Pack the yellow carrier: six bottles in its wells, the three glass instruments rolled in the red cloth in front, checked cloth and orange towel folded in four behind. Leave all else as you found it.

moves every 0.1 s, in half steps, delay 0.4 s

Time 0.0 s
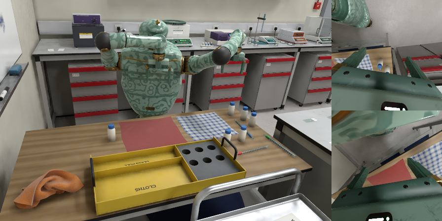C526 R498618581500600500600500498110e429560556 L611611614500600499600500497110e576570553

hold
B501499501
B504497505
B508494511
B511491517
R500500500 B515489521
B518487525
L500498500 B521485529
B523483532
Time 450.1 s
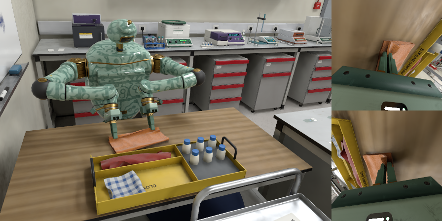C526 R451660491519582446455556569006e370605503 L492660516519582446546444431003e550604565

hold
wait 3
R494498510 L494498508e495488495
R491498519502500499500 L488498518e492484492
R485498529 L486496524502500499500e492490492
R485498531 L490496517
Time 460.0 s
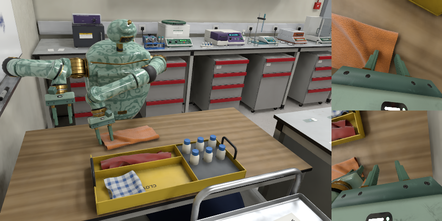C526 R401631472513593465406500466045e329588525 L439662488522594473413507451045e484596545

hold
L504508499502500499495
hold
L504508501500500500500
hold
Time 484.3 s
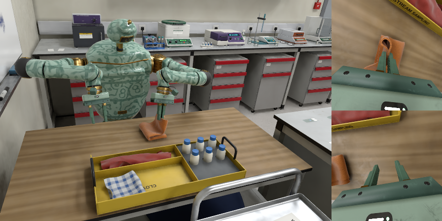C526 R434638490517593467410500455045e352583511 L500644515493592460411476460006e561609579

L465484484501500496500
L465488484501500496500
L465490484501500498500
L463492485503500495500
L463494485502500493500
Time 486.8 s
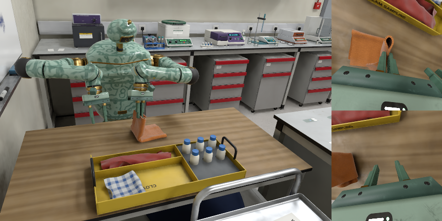C526 R434638490517593467410500455045e352583511 L477637504500593463410484460006e540599557

L526508512494500510500
L526510512494500510500
L526510512496500509500
L523512510496500509500
L523514510496500509500
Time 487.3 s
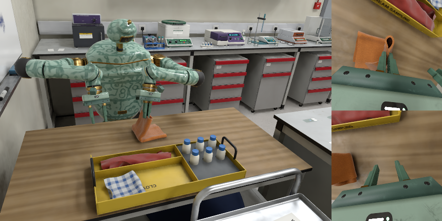C526 R434638490517593467410500455045e352583511 L484638507492591459412474460006e549605565

L521516511496500509500
L521518511496500507500
L519520509496500507500
L517524510498500507500
L515526509498500507500
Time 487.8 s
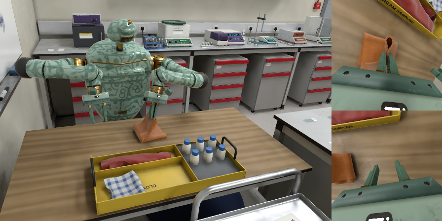C526 R434638490517593467410500455045e352583511 L491642509484588456414466462006e557611573

L512526505497500505500
L509528504
L507528504499500502500
L505526505499500504500
L505520503
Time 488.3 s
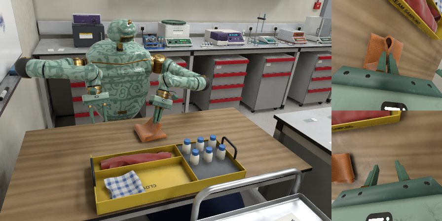C526 R434638490517593467410500455045e352583511 L496648511479586453417459463006e562618582

L502516501499500502500
L501510502
L501504502
hold
hold
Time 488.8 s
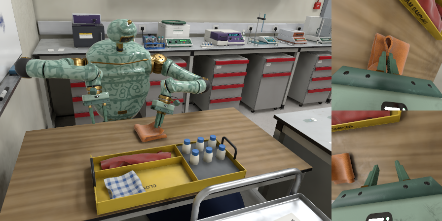C526 R434638490517593467410500455045e352583511 L497655512477585453418457463006e563623586

L498498501499500498513
L498496501501500496531
L498494501
L498494501501500496519
L500494500503500495500
L500494500503500495519
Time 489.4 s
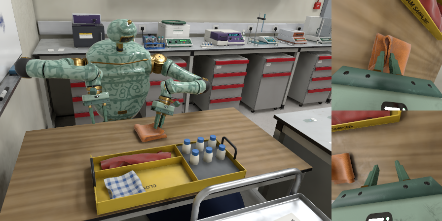C526 R434638490517593467410500455045e352583511 L497656512477585452417457463030e563624587

L498494501
L499494502501500496500
hold
hold
hold
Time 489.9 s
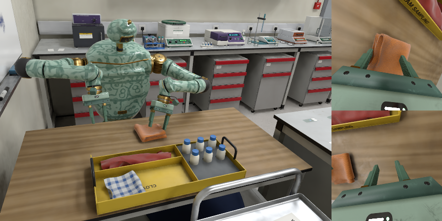C526 R434638490517593467410500455045e352583511 L497655512481587454416461462075e562621584

R509498504 L501484504503500497500
R519498508500502500500 L502466508504500493500
R528500513500504500500 L504452514507498486500
R535500516 L509446520508498483500
R539500515500502500500 L524450527507500486500
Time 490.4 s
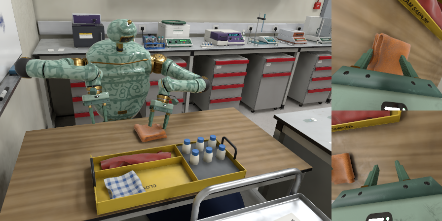C526 R434638490517593467410500455045e352583511 L497654512482587454415463462075e562620583

R541500514 L535460532506502490500
R539502517498502501500 L543470538504504491500
R537502515 L546476540504504491500
R535500514 L547478539504502493500
R537500513 L547478539504502493500
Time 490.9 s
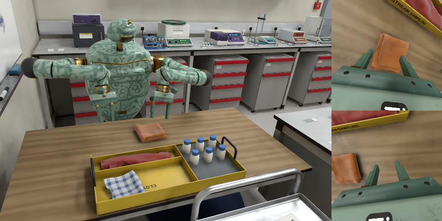C526 R443638493516593467409500458045e360582509 L501642517493591459412475460075e562610580

R537502513 L547480539504502491500
R537502515500502500500 L547478539504502491500
R535502516 L547478539504502493500
R535502514 L547478539504502493500
R535502514 L547478539504502491500
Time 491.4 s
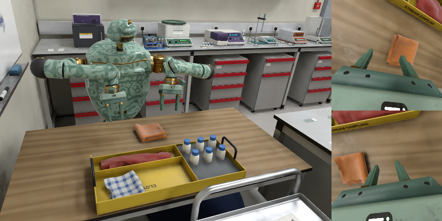C526 R453639497515593466409500458045e371581506 L513636527499593462409483462075e568604591

R537500513 L546478540504502491500
R537500515500502500500 L547478539504502491500
R535500514 L547480539504502493500
R530502513 L540482535502502493500
R525500510499500498500 L532484529502502493500
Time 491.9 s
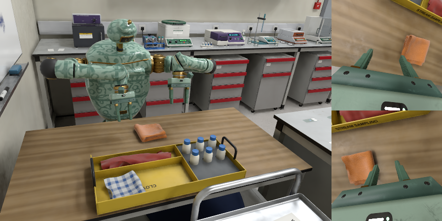C526 R463640500515593466409499459045e382581506 L526630537506594465407492463075e572599605

R519500508 L523488519
R512500505 L516492512501500498500
L508496508
hold
hold
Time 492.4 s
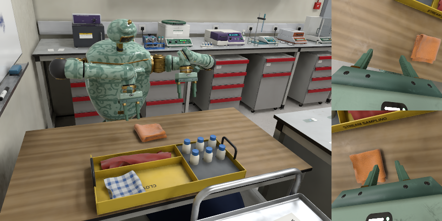C526 R471640503515593466408500460045e391581506 L537626546511594467406499465075e574597617

R500500500 L498498501
hold
R505508503503500495500
R512516507505500488503
R517526508506502484500
R521534511509502481500
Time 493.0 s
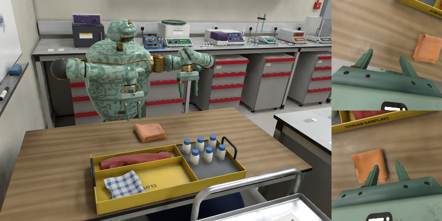C526 R472640504515593466408500460045e393581506 L539625547512594468406499465075e574597620

R521536511509500479500
R519536509507500480500
R514538507505500486500
R512538505502500493503
R507534502
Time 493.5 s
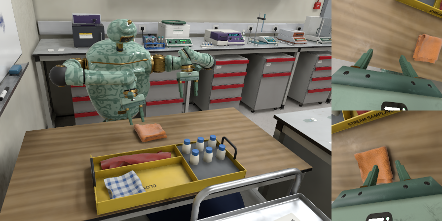C526 R476647506526592471409514462048e391588504 L539625547512594468406499465075e574597619

R503528503
R501520502e504506499
R501514502
hold
hold
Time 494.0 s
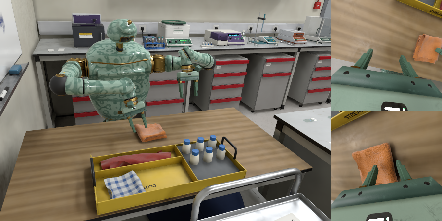C526 R479656507534590474410523462051e390599503 L539625547512594468406499465075e574597619

hold
R500500500
R502504499
R502504499
R502504499
R502504499
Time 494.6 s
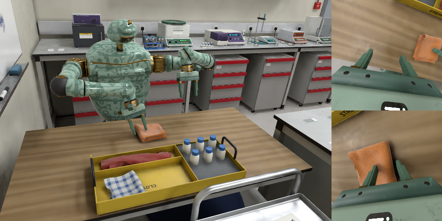C526 R480659507534590474410523462051e391600503 L539625547512594468406499465075e574597619

R502506499
R501506498
hold
R502504499
R502506499
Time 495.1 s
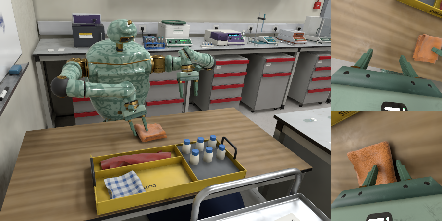C526 R480660507534590474410522462051e391601503 L539625547512594468406499465075e574597619

hold
R501506498
hold
hold
R502504499500500500493
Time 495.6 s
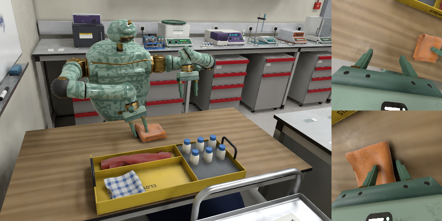C526 R481661506534590474410523462051e392602503 L539625547512594468406500465075e574597619

R504504501
R507504502501500498494
R507502504501500496494
R507502504502500493494
R507504502502500493494
R507504502504500491494
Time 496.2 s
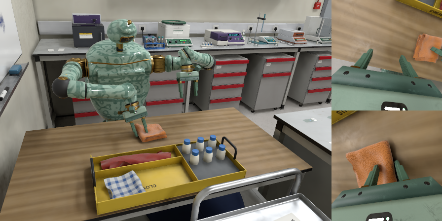C526 R481662506533591474410522462040e392602503 L539625547512594468406500465075e574597619

R507504502504498491494
R507504504505500488494
R507504504505500486500
R507504504505500486494
R509504504505500488500
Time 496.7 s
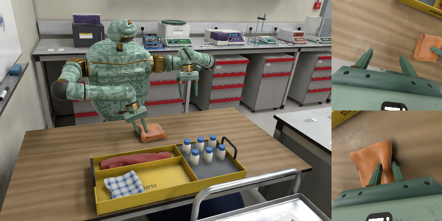C526 R483662507540589476412529463027e391604503 L539625547512594468406499465075e574597619

R507504504506500490494
hold
R501502502500498500494
R501504502
R501506502500500500500
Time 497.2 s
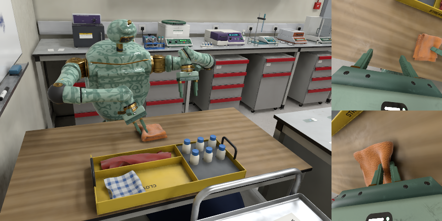C526 R485661508549585480416540464015e387609503 L538625547512594468406500465075e574597619

hold
R500506500500500500496
R501506502501500502504
hold
R500506500
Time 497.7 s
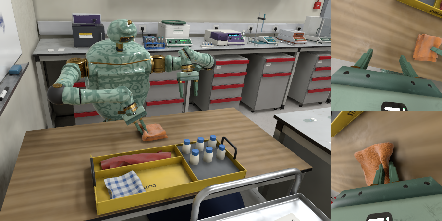C526 R485661508550584481416542464013e386610503 L539625547512594468406500465075e574597619

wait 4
R500494500
R500482500
R501466502501500502504
R501454502
R500450500
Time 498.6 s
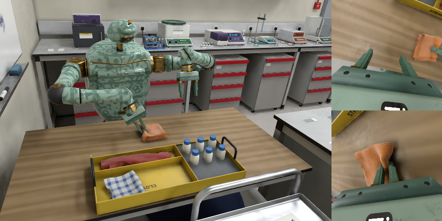C526 R485661508550584481416542464012e386610503 L539625547512594468406500465075e574597619

R499450498
R497450495
R496450493
R496452491498502501500
R496452491
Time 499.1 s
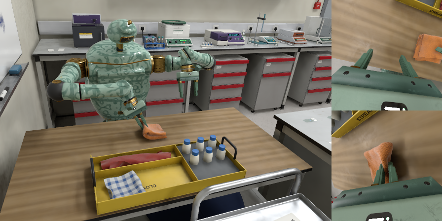C526 R485653508549585481416541464012e386605502 L539625547512594468406499465075e574597619

R495452489500502500500
R495452487
R494454485500502500500
R494454483500502500500
R491456480500502500500
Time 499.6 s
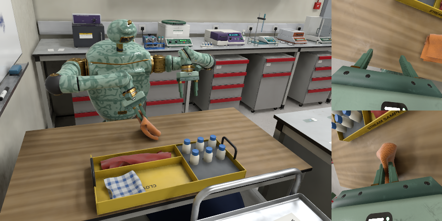C526 R484640506549585480415540465012e386597503 L539625547512594468406499465075e574597619

R489462474
R489468466500502500500
R487476460
R487482458
R486488456
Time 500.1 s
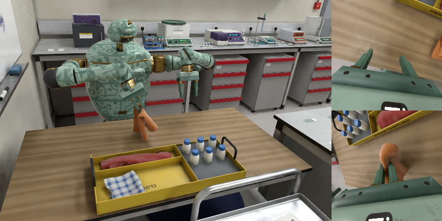C526 R483628501548585479415540466011e384591503 L539625547512594468406499465075e574597619

R486490454
R486492454
R486492456
R488492455
R488492454
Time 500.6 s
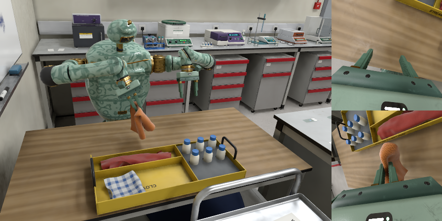C526 R480622490548585479415540467011e381589504 L539625547512594468406499465075e574597619

R486494456
R486494456
R486492454
R486492454
R486492456
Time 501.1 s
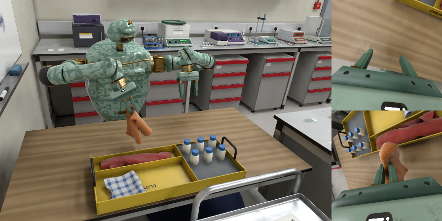C526 R476620478548585479414540467011e380589504 L539625547512594468406499465075e574597619

R488492455
R488492455
R488492462
R490492470
R493494479
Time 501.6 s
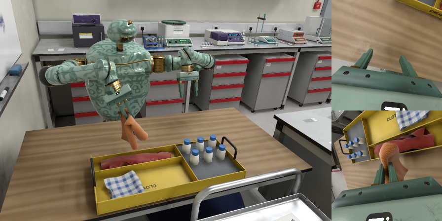C526 R473619466548585479414540467011e380589504 L539625547512594468406499465075e574597619

R496496485
R498498492
hold
hold
hold
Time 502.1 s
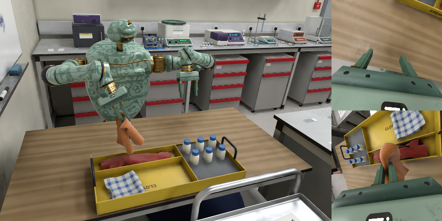C526 R470617456548585479414540467011e383588504 L539625547512594468406500465075e574597619

hold
hold
hold
hold
B502501500
B504504500
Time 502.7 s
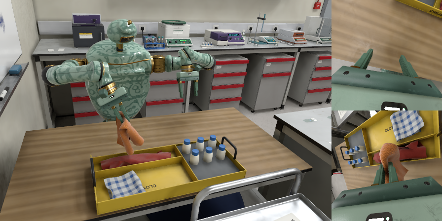C526 R470617455548585479414540467011e383588504 L539625547512594468406499465075e574597619

B507507500
B510510500
B513512500
B515514500
B517515500
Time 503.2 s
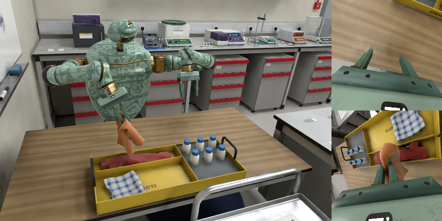C526 R471617454548585479414540467011e384588503 L540625546512594468406500465075e575597619

B519517501
B520518501
B520519500
B521520500
B521520500
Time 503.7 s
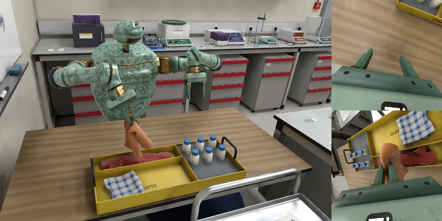C526 R481617450548585479414540467011e392588499 L549625541512594468406500465075e584597615

B521519500
B520518500
B518517500
B516515500
B515514501
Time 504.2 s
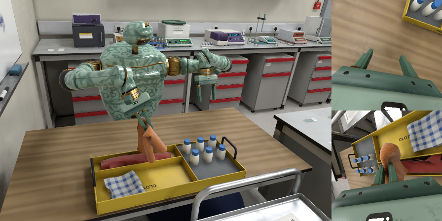C526 R494617443548585479414540467011e406588492 L563625535512594468406499465075e597597608

R498498501 B513512501
B510509500
B507506500
R497496503499500498500 B504504500
hold
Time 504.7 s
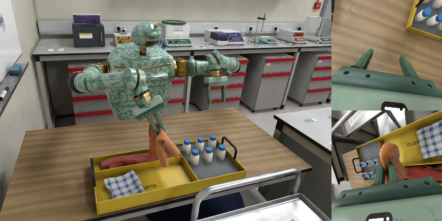C526 R505617437548585479414540467011e417588486 L574625529512594468407499464075e608597602

hold
hold
hold
hold
hold
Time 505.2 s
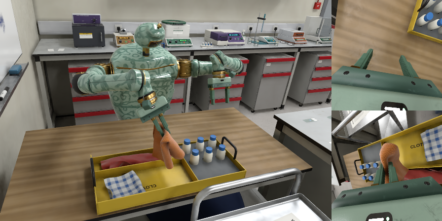C526 R509617436548585479415540467011e421589484 L577625528512594468407499464075e612597600

hold
hold
hold
hold
hold
